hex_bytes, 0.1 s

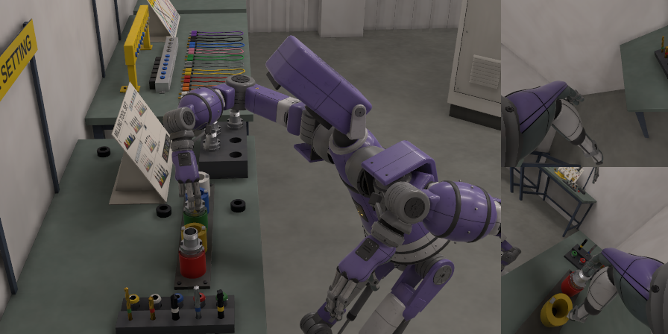R -177 1015 1573, 0 100 0, 18 0 -98, 78, tips 15 0 124, 24 94 126, 6 93 126, -10 40 66. L 193 895 1018, 0 100 0, 83 0 55, 96, tips 15 12 123, 21 -106 124, 4 -106 125, -13 -107 122. Base. Camera 1217, -1 50 86, 100 1 0

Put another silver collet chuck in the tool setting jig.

8206E97DB8158039512FB800800800800800800800800800800800800800800800800800800000800800800800800800800800800800800800800800800
